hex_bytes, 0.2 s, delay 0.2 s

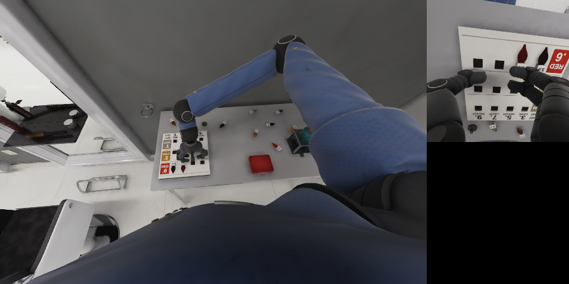R -119 766 349, -6 100 -2, -99 -6 -12, 41, tips 0 -32 159, 15 30 160, -15 31 160. Base. Head -9 59. Camera 1661, 0 86 51, 100 0 0

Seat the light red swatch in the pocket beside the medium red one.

8115447E382A7FE71DBB5800800800800800800800800800800800800800800
